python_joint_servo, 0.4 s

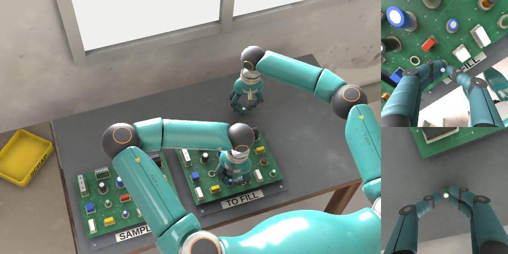R joints 121 34 -87 56 101 -84 -35, 638 -49 33, 0 0 -100, 14 99 0, 15, tips 0 -16 146, 12 16 146, -12 16 147. L joints 124 56 -83 128 -83 81 -29, 373 67 52, 2 1 -100, -62 -79 -2, 5, tips 0 11 145, 12 -10 146, -12 -11 146. Torso joints 362. Base. Camera -244 326 1289, 55 -12 -83, -20 -98 1
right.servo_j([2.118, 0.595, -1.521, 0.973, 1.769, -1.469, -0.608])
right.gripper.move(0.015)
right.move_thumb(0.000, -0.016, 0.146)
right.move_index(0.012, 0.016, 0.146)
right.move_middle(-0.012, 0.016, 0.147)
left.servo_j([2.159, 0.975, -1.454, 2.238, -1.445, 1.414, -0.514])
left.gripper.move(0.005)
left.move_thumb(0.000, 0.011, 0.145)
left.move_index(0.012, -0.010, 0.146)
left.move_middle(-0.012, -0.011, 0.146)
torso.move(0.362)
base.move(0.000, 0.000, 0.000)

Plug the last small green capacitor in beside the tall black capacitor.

right.servo_j([2.109, 0.592, -1.521, 0.972, 1.763, -1.461, -0.608])
right.gripper.move(0.005)
right.move_thumb(0.000, -0.011, 0.145)
right.move_index(0.012, 0.011, 0.146)
right.move_middle(-0.012, 0.011, 0.146)
left.servo_j([2.151, 0.972, -1.460, 2.237, -1.456, 1.410, -0.514])
left.gripper.move(0.010)
left.move_thumb(0.000, 0.015, 0.145)
left.move_index(0.012, -0.013, 0.146)
left.move_middle(-0.012, -0.014, 0.147)
